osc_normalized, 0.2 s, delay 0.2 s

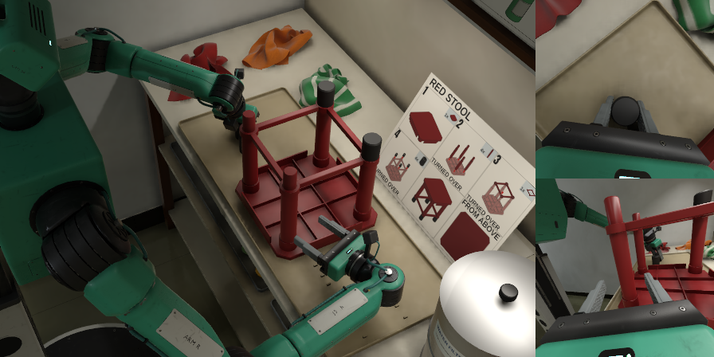R 557 -169 123, -32 95 0, 95 32 0, 71. L 613 296 30, 31 26 -91, 63 -78 0, 41. Base. Camera -1 -1039 1378, 32 61 -73, 89 -46 0

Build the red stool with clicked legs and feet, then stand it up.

[0.000, 0.000, 0.000, 0.000, 0.000, 0.000, -0.29, 0.000, -0.002, 0.179, 0.000, 0.000, 0.000, 0.98, 0.000, 0.000, 0.000]
